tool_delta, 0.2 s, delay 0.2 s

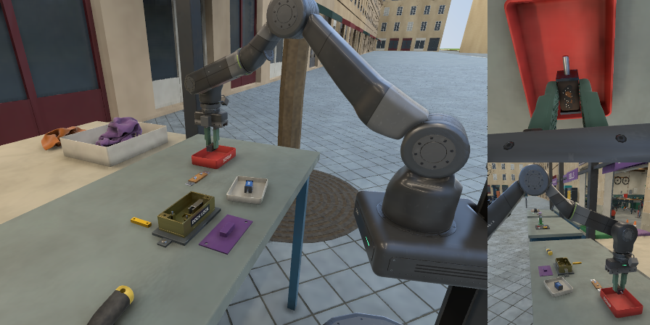R -114 335 991, 0 100 0, 90 0 -43, 21. Base. Camera 404, 0 38 93, 100 0 0

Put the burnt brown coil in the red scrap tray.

R500499538500500500479 B500500500
